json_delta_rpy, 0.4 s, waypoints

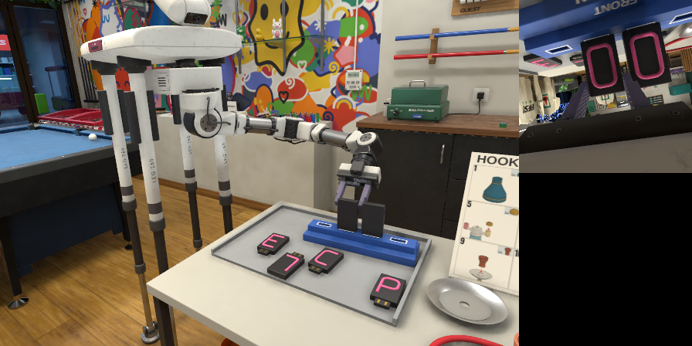R 748 112 124, 23 -82 -52, 96 27 0, 53. Base. Camera 1197 -616 477, -71 64 -30, 68 73 -4

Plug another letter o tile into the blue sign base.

{"arm": {"position": {"x": 1.1, "y": -1.5, "z": 2.2}, "rotation": {"roll": 1.0, "pitch": 0.5, "yaw": -0.1}, "grip": 0.38}, "base": {"forward": 0.0, "left": 0.1, "turn_left": 0.0}}
